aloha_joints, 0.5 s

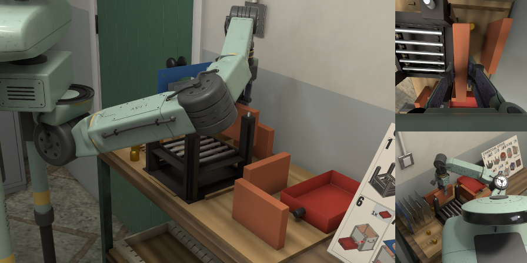R joints 28 110 -69 100 -66 106 -50, 635 200 172, 0 0 -100, 78 63 0, 22. Torso joints 605. Base. Camera 491 -961 600, 3 92 -39, 100 -2 4
[0.494, 1.914, -1.206, 1.745, -1.151, 1.847, -0.879, 0.18, 0.605, 0.000, 0.000, 0.000]

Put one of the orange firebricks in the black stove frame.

[0.543, 1.910, -1.186, 1.824, -1.138, 1.823, -0.805, 0.01, 0.605, 0.000, 0.000, 0.000]
